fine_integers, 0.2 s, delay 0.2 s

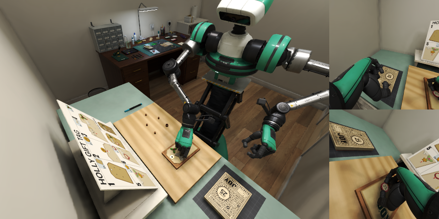R 574 87 890, 6 1 -100, 91 41 6, 12, tips 17 27 107, 18 65 108, 6 44 65, -10 41 58, -22 41 52. L 490 304 1020, 50 -42 -76, -79 -57 -20, 14, tips 17 -26 106, 17 -68 108, 7 -43 74, -10 -40 66, -21 -39 60. Base. Camera 953 272 1543, -56 -48 -67, -65 76 0
57443,8701,88983,16768,26044,690,1238,1730,2730,10652,1783,6500,10775,641,4436,6490,-1037,4130,5778,-2165,4117,5219,48998,30355,102040,24683,-13766,10334,1415,1703,-2626,10606,1743,-6754,10815,651,-4327,7400,-964,-3988,6578,-2141,-3870,5950,0,0,0

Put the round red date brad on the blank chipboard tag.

57448,8637,88770,16876,25968,687,0,1714,2876,10541,1843,6035,10592,643,4438,6481,-1056,4148,5770,-2127,4118,5200,48996,30351,102039,24683,-13766,10335,1441,1673,-2552,10671,1745,-6749,10819,652,-4328,7411,-968,-3979,6574,-2143,-3850,5963,-9,-1,1
